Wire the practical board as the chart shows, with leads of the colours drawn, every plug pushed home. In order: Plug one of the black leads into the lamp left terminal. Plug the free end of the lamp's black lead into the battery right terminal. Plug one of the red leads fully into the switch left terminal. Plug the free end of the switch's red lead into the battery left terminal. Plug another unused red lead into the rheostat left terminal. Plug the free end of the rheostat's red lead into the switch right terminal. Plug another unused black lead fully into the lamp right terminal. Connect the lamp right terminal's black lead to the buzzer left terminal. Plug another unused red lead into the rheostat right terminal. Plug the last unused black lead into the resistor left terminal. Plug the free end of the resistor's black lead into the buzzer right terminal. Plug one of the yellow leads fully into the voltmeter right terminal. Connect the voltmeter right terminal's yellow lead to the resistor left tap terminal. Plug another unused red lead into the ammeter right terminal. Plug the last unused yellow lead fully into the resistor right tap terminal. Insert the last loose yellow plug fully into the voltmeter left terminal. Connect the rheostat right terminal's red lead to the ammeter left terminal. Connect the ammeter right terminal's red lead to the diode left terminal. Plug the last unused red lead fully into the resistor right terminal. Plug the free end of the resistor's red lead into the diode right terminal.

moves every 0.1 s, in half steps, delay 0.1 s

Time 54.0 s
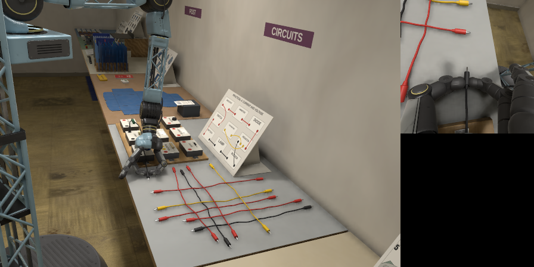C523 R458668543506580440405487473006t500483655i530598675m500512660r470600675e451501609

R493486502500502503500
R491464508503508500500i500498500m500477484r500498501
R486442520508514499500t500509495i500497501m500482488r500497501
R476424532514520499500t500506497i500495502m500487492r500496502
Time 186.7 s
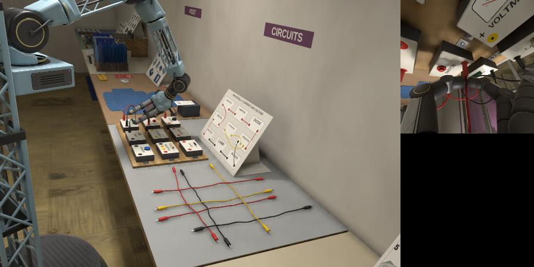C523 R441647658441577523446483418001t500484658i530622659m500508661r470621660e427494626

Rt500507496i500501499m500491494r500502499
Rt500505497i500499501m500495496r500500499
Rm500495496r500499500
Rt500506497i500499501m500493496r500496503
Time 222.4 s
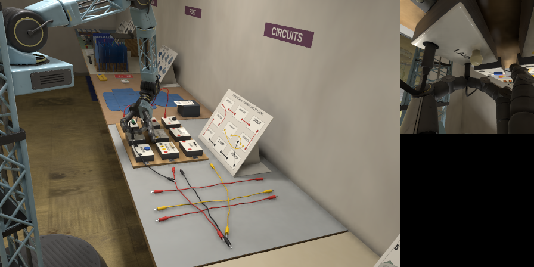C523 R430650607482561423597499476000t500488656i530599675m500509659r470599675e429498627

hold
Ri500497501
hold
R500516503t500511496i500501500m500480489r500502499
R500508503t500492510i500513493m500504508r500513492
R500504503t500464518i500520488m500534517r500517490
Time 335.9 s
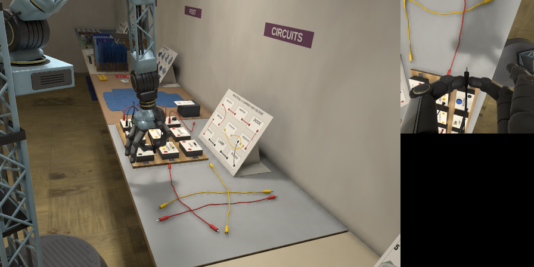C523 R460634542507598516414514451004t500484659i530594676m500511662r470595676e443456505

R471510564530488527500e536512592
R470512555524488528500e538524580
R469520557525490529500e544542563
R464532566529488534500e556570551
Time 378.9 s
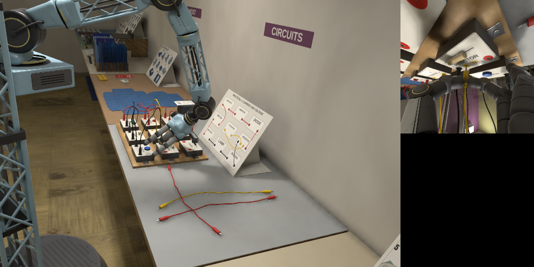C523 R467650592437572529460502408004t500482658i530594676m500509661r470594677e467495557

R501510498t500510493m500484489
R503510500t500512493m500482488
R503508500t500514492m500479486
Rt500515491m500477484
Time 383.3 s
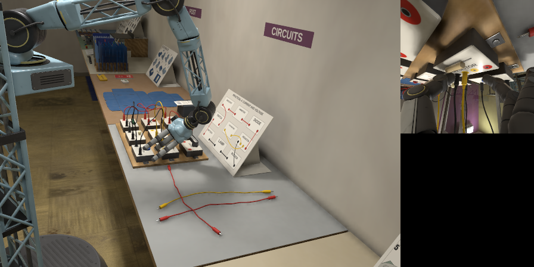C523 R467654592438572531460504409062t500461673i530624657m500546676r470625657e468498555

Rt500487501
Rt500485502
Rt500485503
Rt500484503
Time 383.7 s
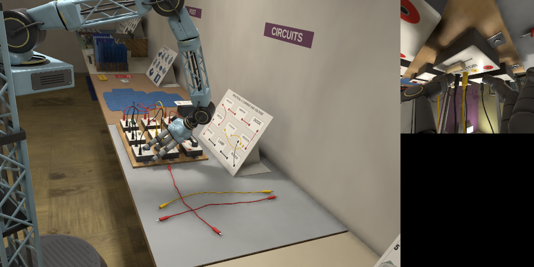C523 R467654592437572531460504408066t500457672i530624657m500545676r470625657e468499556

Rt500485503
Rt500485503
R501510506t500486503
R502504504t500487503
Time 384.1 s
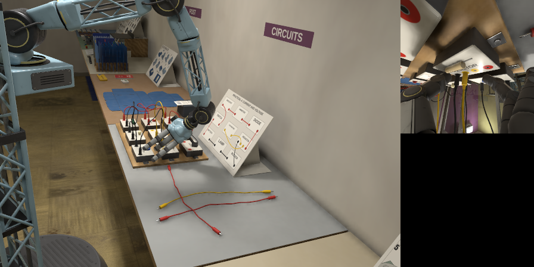C523 R467654592437572531460505408073t500450675i530624657m500545676r470625657e469499555

R506494502
R510476498t500497501
R518458491t500507500
R526450488t500511498
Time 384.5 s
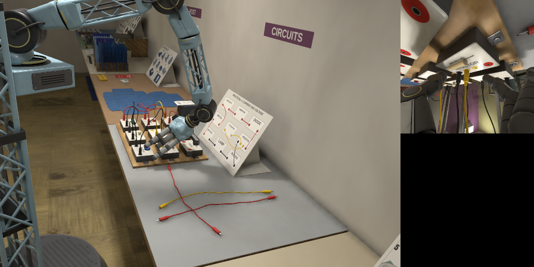C523 R469649591437572529460502408080t500442677i530624657m500545676r470625657e467495557

R537450484500498500500
R550452477504492498500t500506498
R557458469511486493500
R563464461520480488500e504490451
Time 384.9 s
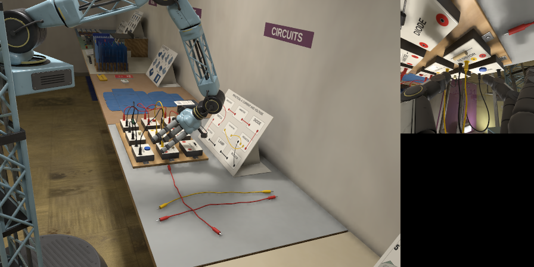C523 R479639586438573528465506407071t500452675i530624657m500545676r470625657e466490554

R561468454528474485500e505492434
R550472448538466479500
R539476449546462476500
R529478449550460474500
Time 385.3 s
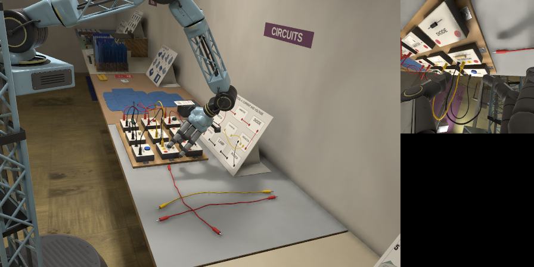C523 R490633576441574533491534407070t500452674i530624657m500545676r470625657e466488538

R522480448551460472500
R519480448551460470500
R515482450550462468500
R511486452551462467500e484508391
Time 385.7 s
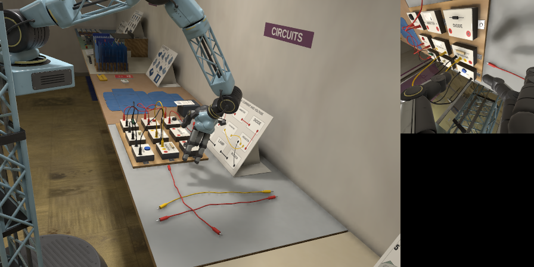C523 R494629566446572543527563428070t500452674i530624657m500545676r470625657e465487518

R507494454551462464500e481514388
R500504456550464461500e478522388
R492512460549466460500e475528389
R487520463548466457500e471536388
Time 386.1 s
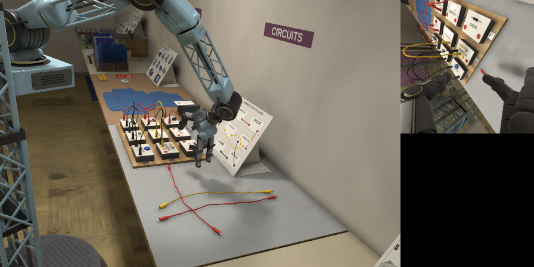C523 R495629557453569554563570465070t500452674i530624657m500545676r470625657e460491494

R482524465548468454500e466544387
R480528465545468452500e459550386
R478530467542470449500e452556385
R479540472539476444500
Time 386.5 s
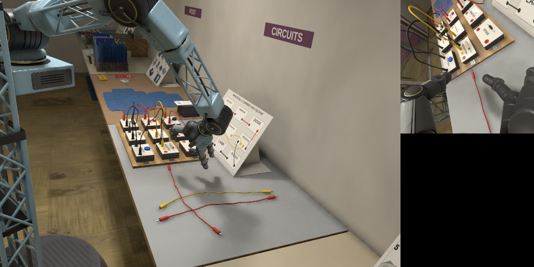C523 R491635550462565566588547505070t500452674i530624657m500545676r470625657e452502471

R477554478536480441500
R475568487530486439500
R475574492523492441500
R478570498515496453500
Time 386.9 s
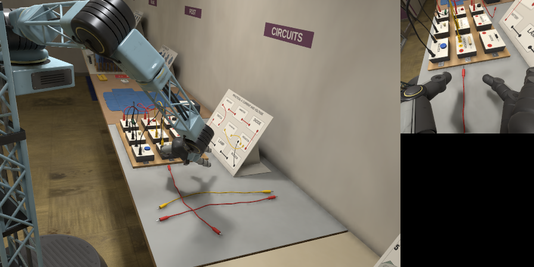C523 R487648547481562576597503522070t500452674i530624657m500545676r470625657e438519449

R484560500510500466500
R493544502504500480500
R497526500
R498512499
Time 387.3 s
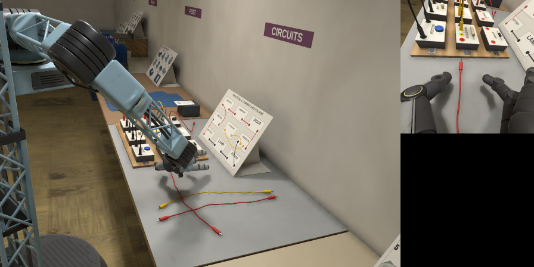C523 R485658547490561579596485523070t500452674i530624657m500545676r470625657e432531442

R497504500500502500500
hold
R500500500
Rt500502496m500498496
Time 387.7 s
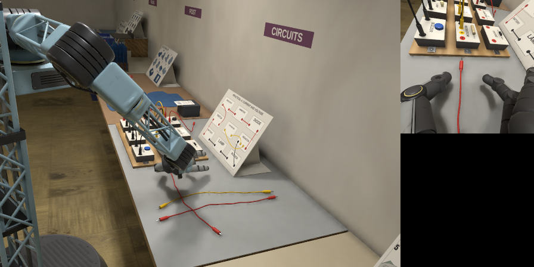C523 R485658546491561579596485523070t500452674i530624657m500545676r470625657e432531442

R499502504t500506491m500494491
R496502507t500509487m500491487
R491506514t500510487m500490488
R489508517t500509491m500490492
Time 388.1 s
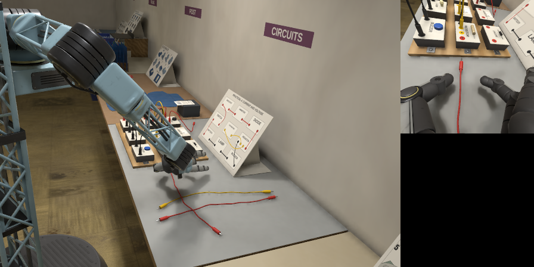C523 R484659548491561579596485523051t500461663i530624657m500535664r470625657e432532442

R489508517t500506495m500490496
R490506518t500504498m500491499
R492508519t500503500m500495500
R489508520500498500500t500503501m500495500
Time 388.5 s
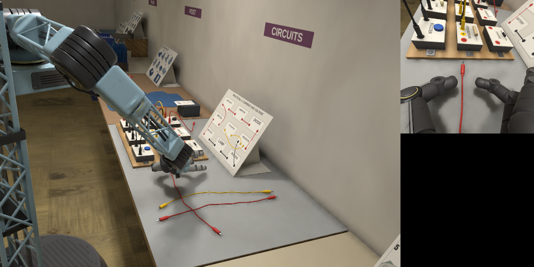C523 R482661552491561579596485523033t500469656i530624657m500525660r470625657e433533443

R489508520t500505502m500496500
R489508520t500506501
R489508520
R489508520t500504500
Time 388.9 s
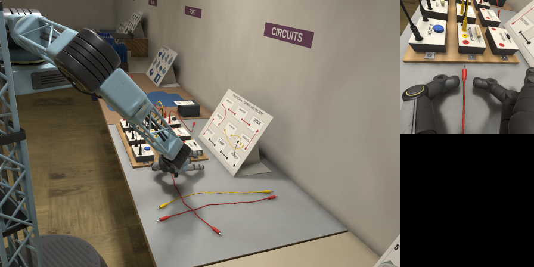C523 R480663556490561579596485523024t500474658i530624657m500521660r470625657e435535444

R490510518t500499500m500499500
R492512516t500503498i500497503m500492497r500498501
R494516511t500501500i500500499m500499500r500500499
R495518506t500502500m500502500r500501499
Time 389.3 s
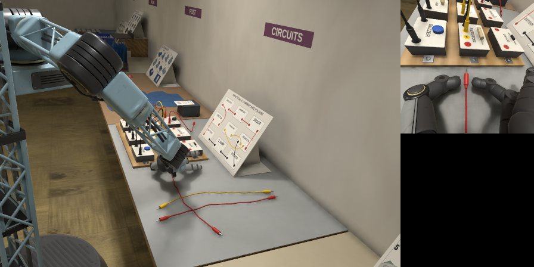C523 R478665559490561579596485523018t500476657i530624658m500517659r470623658e436538445

R497516503
R499512502i500503497m500502501
Rt500501500i500503497
R500506500i500503497
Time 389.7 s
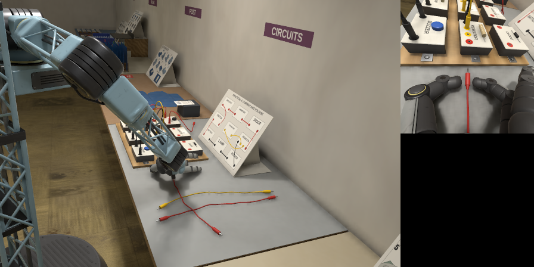C523 R478667560490561579596486523021t500477657i530620661m500521660r470625656e436539446

hold
Ri500503497
Rt500500501i500503497
R500508500i500503497
R500510500r500499501
Ri500505496
Rt500500502
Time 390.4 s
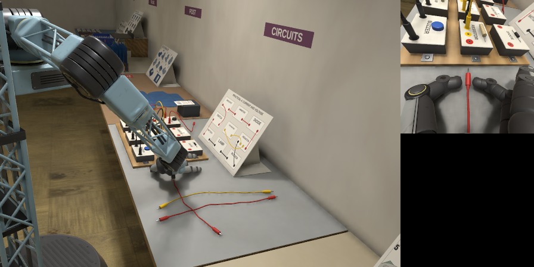C523 R478667560490561579596486524020t500478657i530616665m500521660r470626656e437539446

hold
Ri500505496r500499501
R504512501i500505496
R507512501t500499502
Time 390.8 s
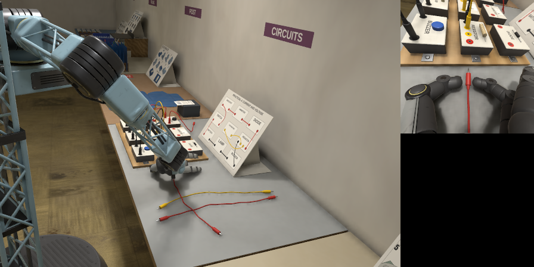C523 R477667560489561578596486524020t500478657i530622660m500521660r470626656e437539446

R512512502r500500499
Ri500502498
Rr500499500
R504512501r500497502
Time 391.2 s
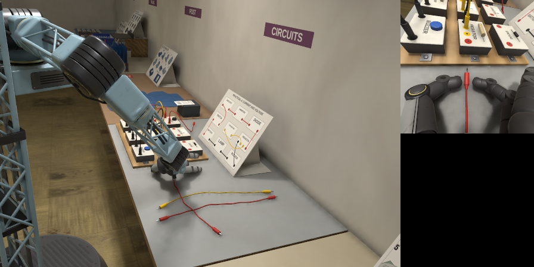C523 R478667560489561578596486524020t500477657i530623659m500521660r470625656e437539447

Ri500503497r500497502
Rt500502501i500502498m500497500r500500501
Rt500505501m500495500
Rm500495500
Rm500495500
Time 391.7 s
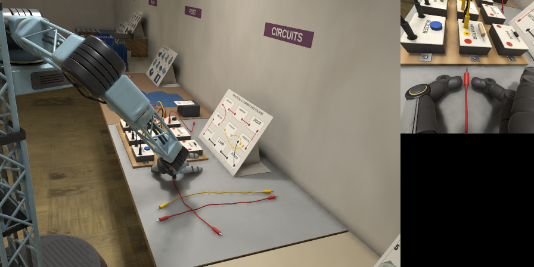C523 R478667560489561578596486524014t500480657i530622660m500517660r470626656e437539447

Rt500503501m500495500
Rt500503500m500495500
Rt500504500m500495500
Rm500495500
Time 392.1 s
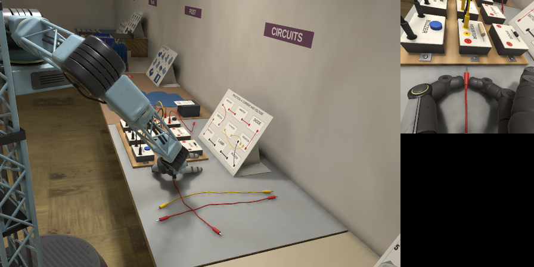C523 R479667560490561578596486523006t500482657i530622660m500511660r470625656e437539447

Rt500501501m500500499
Rt500503498i500502498m500493495r500498501
Rt500509495i500498501m500484489r500495504
Rt500514491i500495504m500476483r500493506
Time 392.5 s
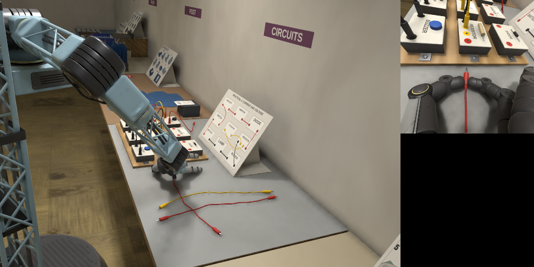C523 R479667560490561578596486523005t500483657i530620661m500511660r470625657e437539447

Rt500515492i500493505m500475483r500493506
Rt500516491i500494504r500493506
Ri500496503r500493506
Rm500475482r500493506
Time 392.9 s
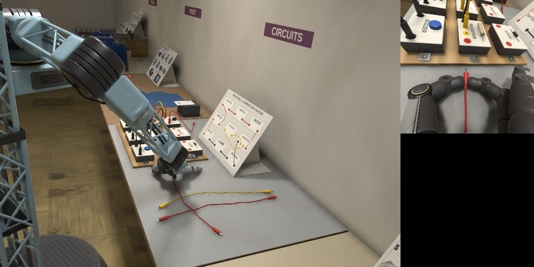C523 R479667560490561579596485523005t500483657i530607671m500510660r470623658e437539446

Ri500502499r500492506
R502508501
R502500501
R502488501499500502500
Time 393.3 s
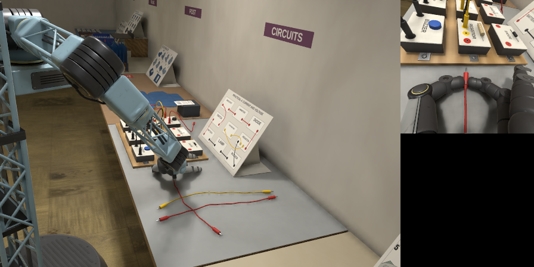C523 R479667560491561578596485523004t500483657i530608670m500510660r470621660e437539446

R506464502495502506500i500499500r500492506
R514442501490504510500t500515491m500475482r500492506e516430516
R527426504484508510500t500514491i500498501m500476483r500492505e516412521
R535418511480512512500t500515491i500495503m500475482r500492505e522402533
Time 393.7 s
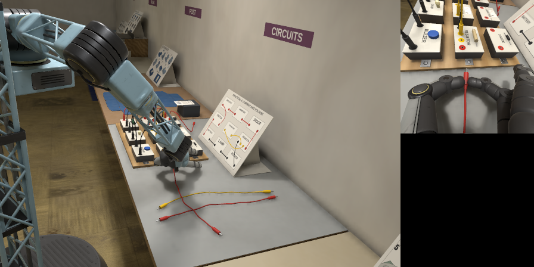C523 R482657560490566574598491520004t500483657i530607671m500510660r470611667e439526449

R548416524473518511500i500494503r500492505e531384554
R559424536468520507500r500492505e542376581
R561438545466520503500i500497502r500492504e550378609
R561448548466520500500t500516490i500496502r500491504e547382625
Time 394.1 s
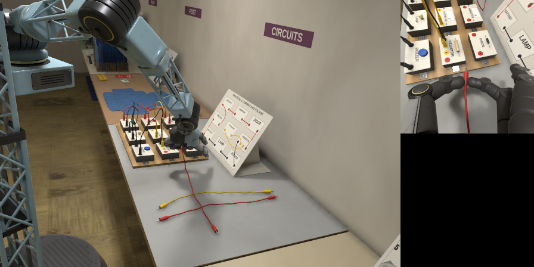C523 R494641566496580560600500507004t500483658i530601674m500510660r470602673e447501465

R547458549469518500500e541394632
R530468548472516500500i500499500r500496503e534406635
R521478546473514498500i500499500e527418637
R520482545473512498500i500498500e519426640
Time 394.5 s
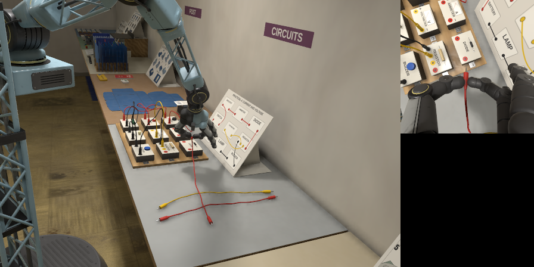C523 R502634576502591542600501494004t500483658i530598675m500510660r470596676e455482491

R511486546473510501500e512436642
R500490547475510502500i500498501e508446641
R496494546475510502500e503456635
R496496546472508503500e500468629
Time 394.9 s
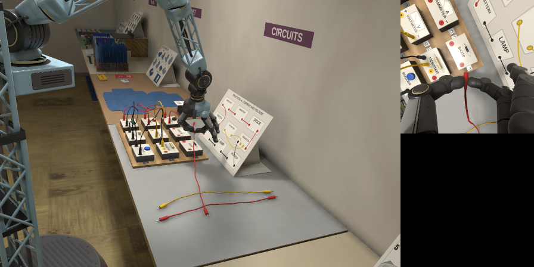C523 R503632585503597526599501486004t500483658i530595676m500510660r470595677e457471519

R495496547472508503500e496478624
R489496554471510504500e496486624
R486498558466510506500e497500622
R483500561464510506500e500514614
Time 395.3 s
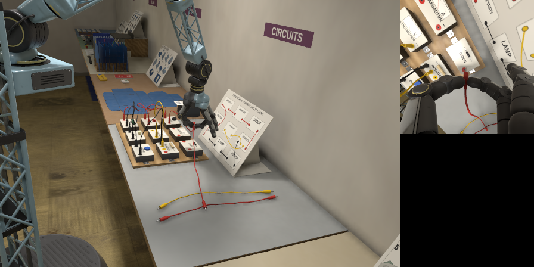C523 R501631596500600505598501479004t500483658i530595676m500510660r470595677e456468543

R483504564464510506500e503528603
R479506566461510509500e503542609
R474508569457510511500e502554621
R469512575456510513500
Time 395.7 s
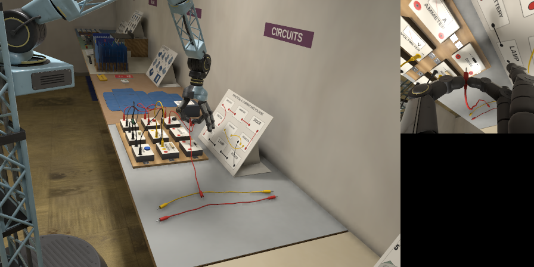C523 R497631609493598479596500471004t500483658i530595676m500510660r470595677e457476565

R462518578452510515500
R456528575450508516500
R457542568456508516500
R460554555463508513500e491628596
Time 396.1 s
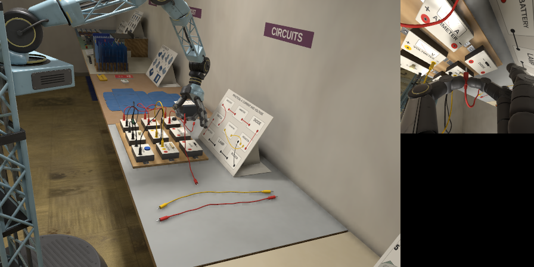C523 R489636625481585451593500464004t500483658i530595676m500510660r470595677e455495593

R469560534474506510500
R479560519484504507500
R488546508t500514491i500499500m500477485
R494530501497502503500t500511493i500497501m500482489r500499500
